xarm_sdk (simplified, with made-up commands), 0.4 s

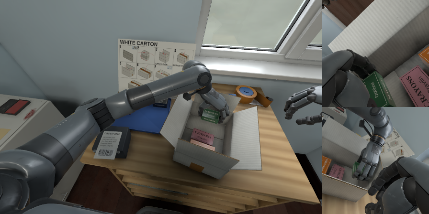R 433 -343 242, 11 15 -98, 54 82 18, 14, tips 17 32 123, 25 61 125, 6 62 124, -14 62 121. L 519 -141 99, 3 -4 -100, 23 97 -3, 64, tips 17 -6 124, 27 -87 125, 6 -87 125, -16 -87 121. Base. Camera 128 13 559, 66 11 -74, 16 -99 0
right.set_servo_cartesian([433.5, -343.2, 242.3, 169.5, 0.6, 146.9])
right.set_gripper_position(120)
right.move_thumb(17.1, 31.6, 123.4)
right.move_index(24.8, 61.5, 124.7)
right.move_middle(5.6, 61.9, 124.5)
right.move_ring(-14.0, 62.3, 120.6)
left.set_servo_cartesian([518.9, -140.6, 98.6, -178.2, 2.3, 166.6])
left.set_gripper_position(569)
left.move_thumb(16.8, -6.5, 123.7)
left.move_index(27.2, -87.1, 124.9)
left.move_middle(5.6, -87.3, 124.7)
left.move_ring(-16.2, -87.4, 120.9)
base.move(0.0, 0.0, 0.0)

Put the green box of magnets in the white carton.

right.set_servo_cartesian([433.6, -343.3, 242.1, 169.5, 0.6, 146.9])
right.move_thumb(16.5, 31.0, 124.0)
right.move_index(25.0, 61.4, 124.7)
right.move_middle(5.6, 61.9, 125.1)
right.move_ring(-14.2, 62.3, 120.7)
left.set_servo_cartesian([518.3, -140.4, 38.0, -178.1, 2.5, 166.6])
left.set_gripper_position(437)
left.move_thumb(18.8, -34.8, 120.7)
left.move_index(26.3, -71.9, 124.1)
left.move_middle(5.6, -78.2, 123.8)
left.move_ring(-16.2, -83.4, 120.7)
